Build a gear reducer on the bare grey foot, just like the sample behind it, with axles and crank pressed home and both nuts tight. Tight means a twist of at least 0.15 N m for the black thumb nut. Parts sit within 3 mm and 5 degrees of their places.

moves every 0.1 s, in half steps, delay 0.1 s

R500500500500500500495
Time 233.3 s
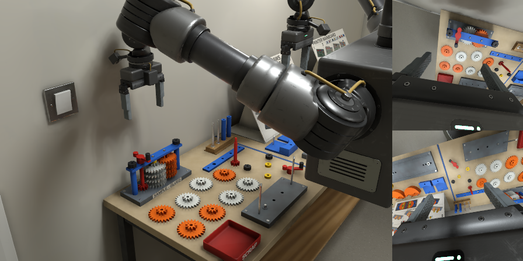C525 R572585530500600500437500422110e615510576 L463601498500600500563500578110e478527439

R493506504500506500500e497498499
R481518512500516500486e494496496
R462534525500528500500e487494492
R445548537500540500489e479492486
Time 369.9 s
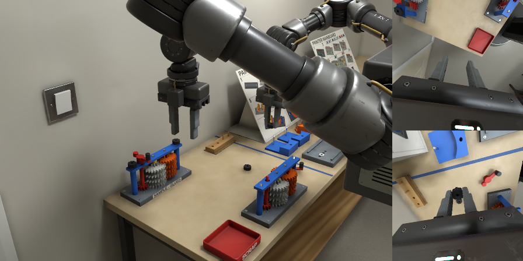C525 R562637554500600500578500438023e614542573 L492599457500600500588500452041e492515396

R488478458500434500500
R488486451500430500500e474476479
R488488449500428500500e471476476
R488488449500428500500
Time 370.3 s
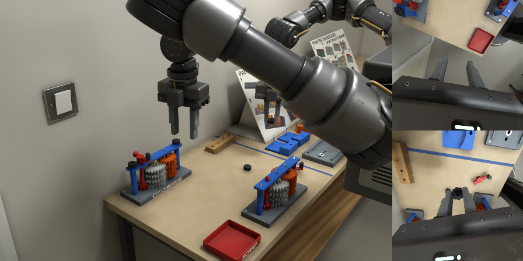C525 R560631546500600500597500475023e611536570 L492600457500600500588500452041e492515396

R488488451500428500500
R487488452498428501500
R487488452498428501500
R488488451500428500500e471478469
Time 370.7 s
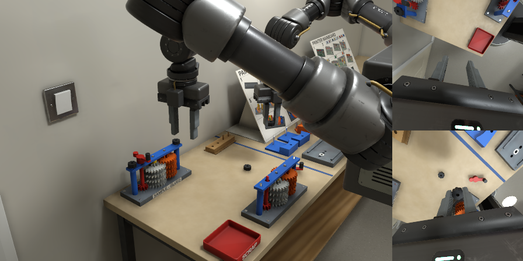C525 R558628536500600500597500525023e605533565 L492600457500600500588500452041e492515396

R488486449500428500500
R488488449500428500500
R488488449500426500500
R488492451500426500500
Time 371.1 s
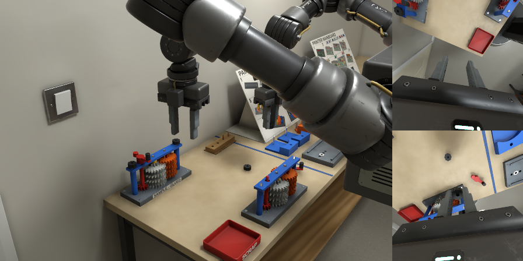C525 R555626526500600500573500568023e600529559 L492600457500600500588500452041e492515396

R487494454500428500500
R487496454500428500500e472484465
R488498451500428500500e471484463
R488500449500428500500e471488463
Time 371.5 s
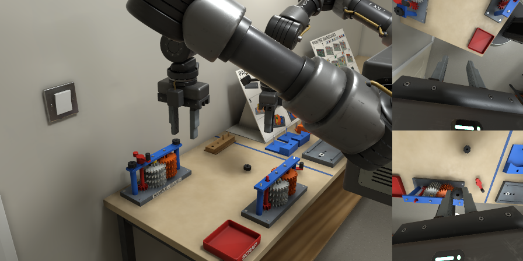C525 R553625516500600500530500595023e594526553 L492600457500600500588500452041e492515396

R488504451498428501500e472494465
R488506451498426501500
R489510453500428500500
R488512451500428500500
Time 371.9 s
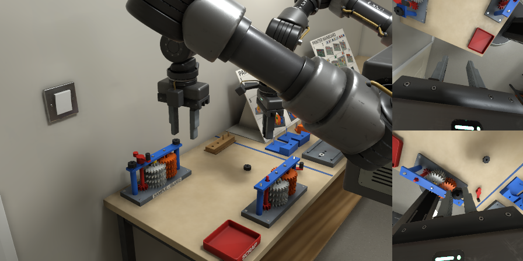C525 R551625506500600500480500598023e588524545 L492599457500600500588500452041e492515396

R488514449500428500500
R488516449500426500500
R488516451500428500500
R487516452498426501500
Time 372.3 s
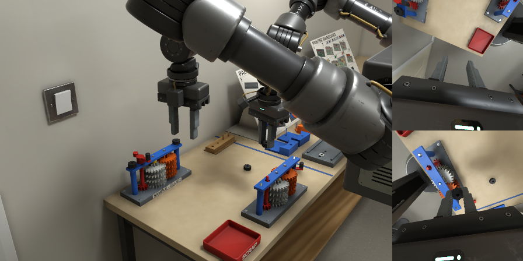C525 R548628496500600500435500576023e582525537 L492600457500600500588500452041e492515396

R487514452498428501500e474498454
R488516451500428500500
R488514451501428502500
R488516451501428502500
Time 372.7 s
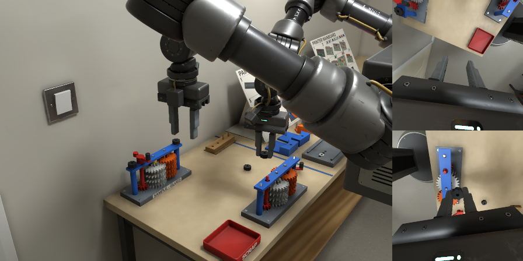C525 R546631487501600500406501535023e576525527 L492599457500600500588500452041e492515396

R487514452500428500500
R488516451500428500500
R490514455500434500500
R491514461500440500500e483520474
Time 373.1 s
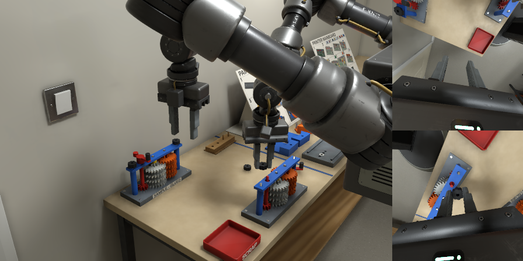C525 R543634477500600500401500485023e572526517 L492600457500600500588500452041e492515396

R493514471498456501500e484530490
R496516482498472501500e487530500
R498512492500488500500e492522501
R499508498e494518502
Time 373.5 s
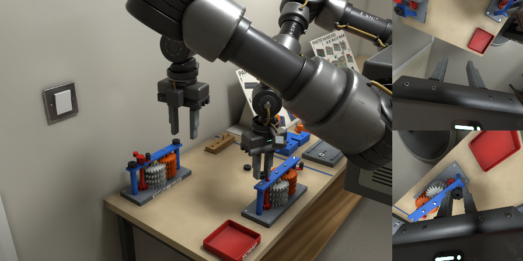C525 R542637470500600500411500454023e569531514 L492599457500600500588500452041e492515396

Re497512505
hold
hold
hold
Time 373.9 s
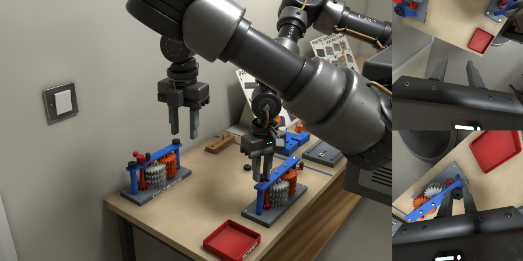C525 R542639470500600500412500453023e568533514 L492600457500600500588500452041e492515396

R502506499500498500500
R503512497
R501516497
R499514498
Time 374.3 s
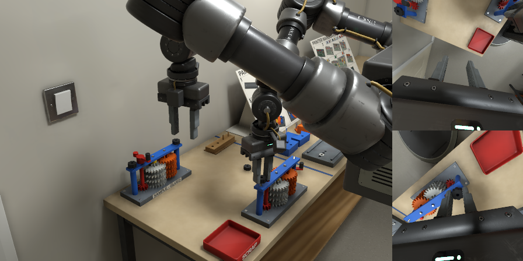C525 R542640470500600500412500452023e567534514 L492600457500600500588500452041e492515396

R500508500
hold
hold
R502500499500546500500
